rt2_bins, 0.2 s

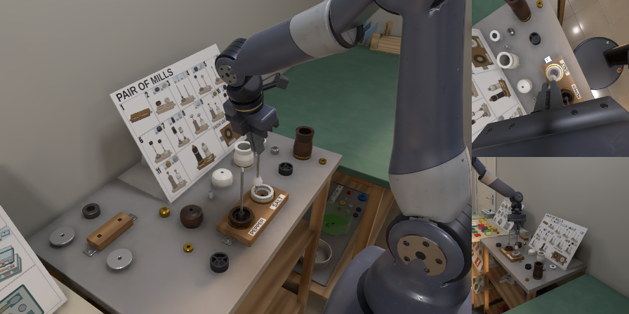R 443 -129 174, -6 -28 -96, -98 17 1, 5. Base. Camera 95 489 648, 45 -68 -58, -83 -55 1

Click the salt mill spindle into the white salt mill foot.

0 122 121 120 130 128 128 255 128 128 128
